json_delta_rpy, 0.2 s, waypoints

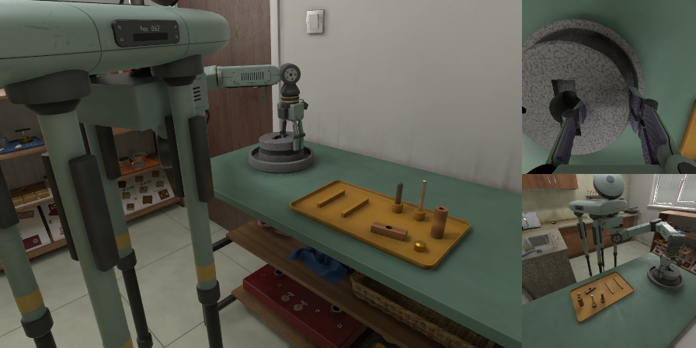R 715 -81 86, -1 -3 -100, -33 -94 3, 57. Base. Camera -388 -573 474, 80 45 -39, 48 -88 -4

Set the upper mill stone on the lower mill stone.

{"arm": {"position": {"x": 0.1, "y": 0.5, "z": -0.4}, "rotation": {"roll": 1.4, "pitch": -0.8, "yaw": 0.3}, "grip": 0.39}, "base": {"forward": 0.1, "left": -0.1, "turn_left": 0.0}}
